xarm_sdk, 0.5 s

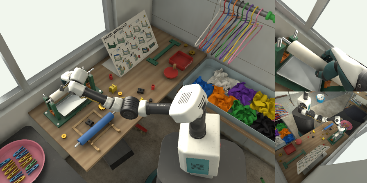R 777 -268 162, 11 -9 -99, 87 -48 14, 36, tips 14 21 124, 21 72 125, 4 72 125, -13 73 121, -28 72 110. Base. Camera 202 539 1255, 13 -61 -78, -98 -20 0
arm.set_servo_cartesian([777.4, -268.0, 161.9, 172.1, 1.5, 60.8])
arm.set_gripper_position(316)
arm.move_thumb(14.5, 21.5, 124.4)
arm.move_index(20.9, 71.9, 125.2)
arm.move_middle(4.1, 72.5, 125.3)
arm.move_ring(-12.7, 73.4, 121.4)
arm.move_little(-27.7, 72.1, 109.6)
base.move(0.0, 0.0, 0.0)

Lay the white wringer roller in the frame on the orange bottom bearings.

arm.set_servo_cartesian([777.0, -267.4, 81.6, 172.1, 1.5, 60.8])
arm.set_gripper_position(183)
arm.move_thumb(14.4, 46.5, 117.4)
arm.move_index(20.6, 59.0, 122.2)
arm.move_middle(4.5, 65.4, 123.3)
arm.move_ring(-12.7, 69.4, 120.8)
arm.move_little(-27.7, 70.6, 109.5)
base.move(0.0, -0.1, 0.0)
